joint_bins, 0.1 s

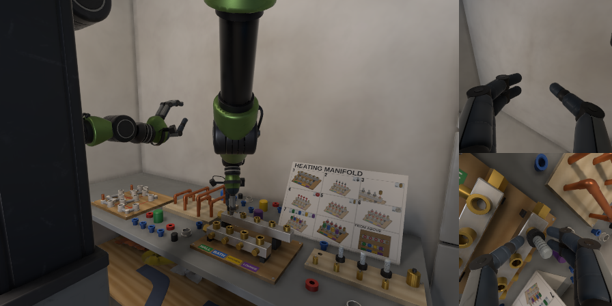R joints -35 32 50 -1 -103 -5, 544 112 115, 24 21 -95, 73 61 32, 35, tips 0 -27 145, 12 26 147, -12 26 146. L joints 0 -50 142 2 -15 -2, 394 222 479, 88 0 47, 47 0 -88, 44, tips 0 31 145, 12 -30 147, -12 -30 147. Torso joints 840. Base. Camera -195 -395 481, 81 56 -17, 57 -82 0

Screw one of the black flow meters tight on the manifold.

128 128 128 115 138 86 72 128 128 128 128 128 128 128 128 128 128 128 128 128 128 128 90 128 128 128 128 128 128 128 128 128 128 128 128 128
